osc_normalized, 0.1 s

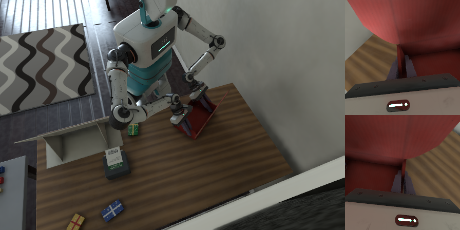R 480 -190 50, 55 -1 -84, -1 -100 0, 9. L 496 45 36, 78 0 -62, -2 -100 -3, 19. Base. Camera 652 -671 1042, -28 44 -85, 81 58 3

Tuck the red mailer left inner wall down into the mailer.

[0.000, 0.000, 0.000, 0.000, 0.000, 0.000, 0.90, 0.000, 0.006, -0.003, -0.054, -0.002, 0.001, 0.89, 0.000, 0.000, 0.000]
